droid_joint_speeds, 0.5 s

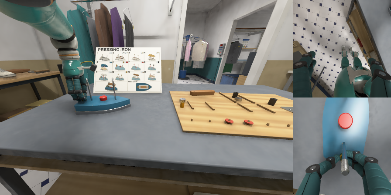R joints 105 -11 105 57 94 86 15, 613 -205 54, 0 -4 -100, -76 65 -3, 10, tips 0 -13 145, 12 14 146, -12 13 146. L joints 101 64 -44 119 -62 111 -4, 338 155 307, 0 0 -100, 0 -100 0, 126, tips 0 75 145, 12 -74 147, -12 -74 147. Torso joints 467. Base. Head -52 23. Camera 165 -73 212, 57 -72 -39, -78 -62 0

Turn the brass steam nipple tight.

[0.00, -0.01, 0.01, 0.03, 0.00, 0.00, 1.96, 1.00, 0.000, 0.006, -0.002, 0.000, -0.005, -0.001, 0.000, -0.003, -0.001, 0.00, 0.00, 0.00, 0.00, 0.00, 0.00, 0.00, 0.00, 0.000, 0.000, 0.000, 0.000, 0.000, 0.000, 0.000, 0.000, 0.000, 0.000, 0.000, 0.000, 0.000, 0.00, 0.00]
